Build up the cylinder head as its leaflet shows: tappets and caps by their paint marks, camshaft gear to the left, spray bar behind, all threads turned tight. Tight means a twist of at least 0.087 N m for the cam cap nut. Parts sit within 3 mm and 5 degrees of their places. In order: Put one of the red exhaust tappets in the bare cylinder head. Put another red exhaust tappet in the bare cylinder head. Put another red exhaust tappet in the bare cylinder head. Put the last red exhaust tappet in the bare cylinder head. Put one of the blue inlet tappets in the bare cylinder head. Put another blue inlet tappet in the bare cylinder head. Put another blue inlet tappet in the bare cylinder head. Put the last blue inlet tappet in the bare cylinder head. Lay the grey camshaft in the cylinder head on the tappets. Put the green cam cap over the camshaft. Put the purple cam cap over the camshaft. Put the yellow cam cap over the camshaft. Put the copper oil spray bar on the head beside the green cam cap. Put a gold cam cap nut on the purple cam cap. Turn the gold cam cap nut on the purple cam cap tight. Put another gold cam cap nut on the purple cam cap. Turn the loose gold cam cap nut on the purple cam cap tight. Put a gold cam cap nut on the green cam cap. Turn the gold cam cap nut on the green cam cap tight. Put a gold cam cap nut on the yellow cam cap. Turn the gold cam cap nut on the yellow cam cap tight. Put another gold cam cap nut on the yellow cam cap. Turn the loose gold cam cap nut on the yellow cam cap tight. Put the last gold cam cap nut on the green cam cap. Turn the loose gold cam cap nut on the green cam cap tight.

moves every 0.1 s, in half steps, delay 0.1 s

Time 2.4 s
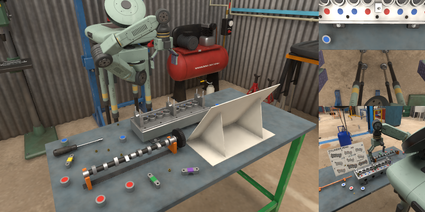C528 R505586524500600500413500450120e426569521

hold
R500494500
R500480500e500482500
R500468500e500466500
R500462500e498460498
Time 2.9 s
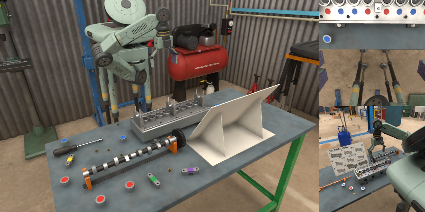C528 R505584524500600500413500450120e426568521

R500472500e498470498
hold
hold
hold
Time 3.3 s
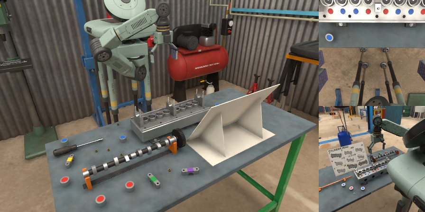C528 R505579524500600500413500450120e426561521

hold
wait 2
B502496500
B504490500
B507482500
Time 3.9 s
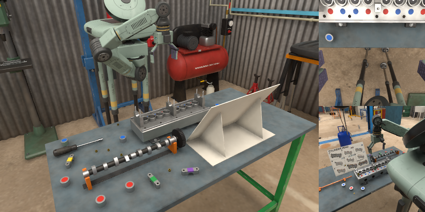C528 R505579524500600500413500450120e426562520

R498500498 B510476500
B513470500
B515466500
B517461501
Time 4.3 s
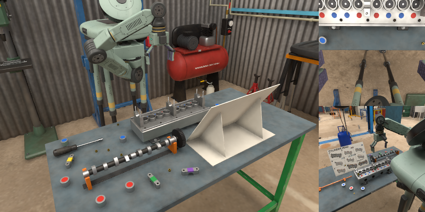C528 R499579516500600500413500450120e420562512

B517459501
B518458500
B518458500
B517459500
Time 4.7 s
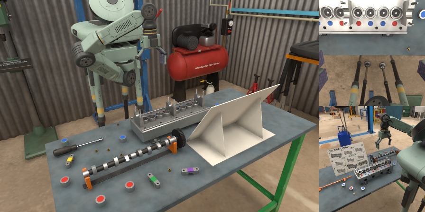C528 R488579502500600500413500450120e409562498

B516462500
B515465500
B513471500
B510475500
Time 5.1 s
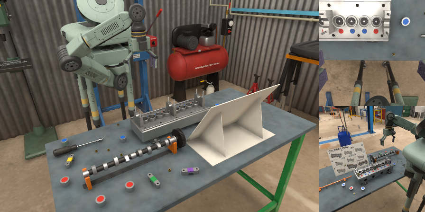C528 R477579487500600500413500450120e398562484

B508481500
B505489500
hold
hold
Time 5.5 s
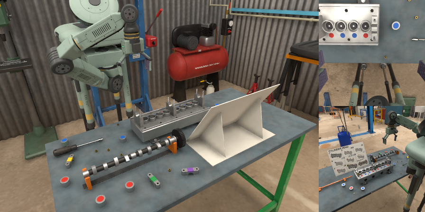C528 R472579480500600500413501450120e393562476

hold
hold
hold
hold
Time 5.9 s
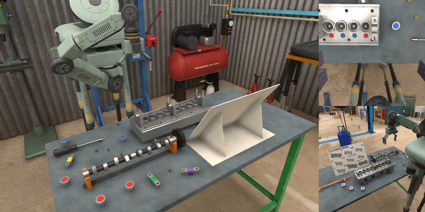C528 R472579480500600500413500450120e393562477

R500500500500502500494
R495504493500506500500
R486510482500512500487
R469522465500516500500
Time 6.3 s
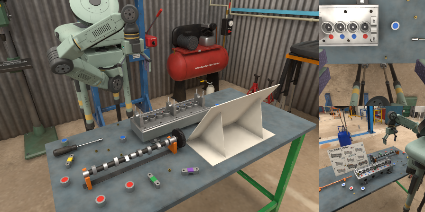C528 R471579479500600500412500452112e393562477

R456534447500518500492
R444544431500516500500e447542502
R437548424500514500493e444544504
R435550423500514500500e446546506
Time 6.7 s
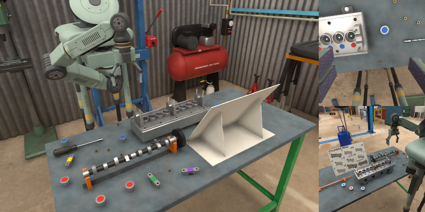C528 R462587468500600500407500463099e385568477

R435550423498512500495e448534516
R437550422498510500500e451514532
R434550421498510500496e454508535
R434548421498508500500e464518523
